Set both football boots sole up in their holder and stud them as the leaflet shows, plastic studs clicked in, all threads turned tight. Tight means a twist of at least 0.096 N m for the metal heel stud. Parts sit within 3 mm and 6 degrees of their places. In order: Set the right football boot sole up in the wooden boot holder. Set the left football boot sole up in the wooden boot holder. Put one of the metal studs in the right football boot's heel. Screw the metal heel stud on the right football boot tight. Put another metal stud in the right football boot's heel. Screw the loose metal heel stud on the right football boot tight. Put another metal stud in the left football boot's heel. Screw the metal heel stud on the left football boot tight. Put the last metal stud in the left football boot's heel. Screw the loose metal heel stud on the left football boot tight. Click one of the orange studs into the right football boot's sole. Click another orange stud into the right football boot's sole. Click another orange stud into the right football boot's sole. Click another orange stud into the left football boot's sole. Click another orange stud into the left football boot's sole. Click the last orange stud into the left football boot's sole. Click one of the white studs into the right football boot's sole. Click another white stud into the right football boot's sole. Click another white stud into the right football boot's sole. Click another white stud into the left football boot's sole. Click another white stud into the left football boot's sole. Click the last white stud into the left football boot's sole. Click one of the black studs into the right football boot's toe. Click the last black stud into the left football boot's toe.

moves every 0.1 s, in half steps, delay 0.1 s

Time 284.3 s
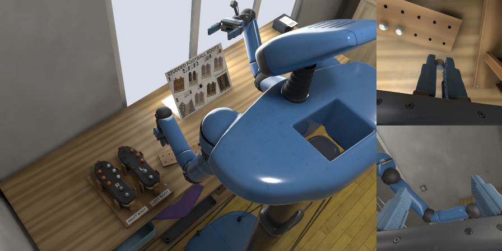C552 R541738556436487424424524560094e599786535 L481868503501600500413501451015e519817433

L410468465500482502500
L410472463500480502500
L408478462500480500500
L408486462500480500500
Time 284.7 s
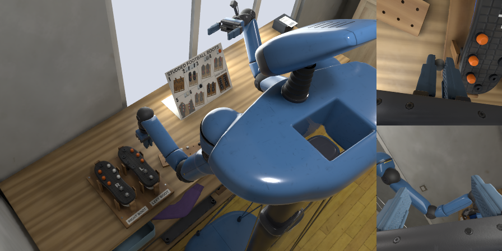C552 R541738556436487424424524560094e599786535 L461861495500600500421500439015e511815433

L408492462498480502500
L418502466498482502500
L429512471500486500500
L447520478502490500500
